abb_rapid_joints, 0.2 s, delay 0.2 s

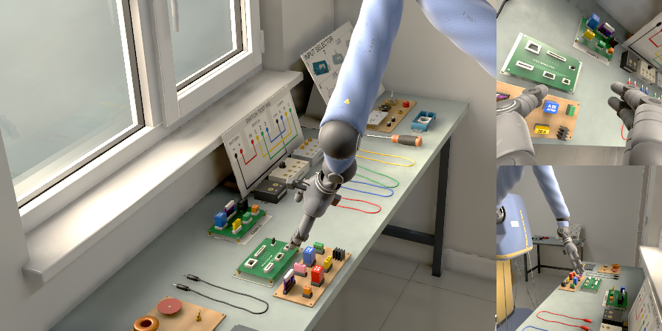R joints 125 18 -139 130 -65 -23 -95, 708 -202 112, 52 -27 -81, 18 -89 41, 111, tips 0 -68 177, 15 66 178, -15 66 178. Torso joints 590. Camera 14 1255 1110, 44 -77 -46, -88 -47 -6
MoveAbsJ [125.3,18.1,-139.4,129.6,-64.7,-22.7,-94.9], vmax, fine, tool0;
g_MoveTo 111.4;
Set_thumb [0.0,-68.0,176.9];
Set_index [15.2,65.9,178.4];
Set_middle [-15.2,65.9,178.4];
Set_torso [590.4];

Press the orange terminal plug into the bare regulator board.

MoveAbsJ [123.5,20.8,-135.8,129.3,-66.7,-21.1,-100.2], vmax, fine, tool0;
g_MoveTo 87.2;
Set_thumb [0.0,-54.0,176.9];
Set_index [15.2,54.9,178.4];
Set_middle [-15.2,54.9,178.4];
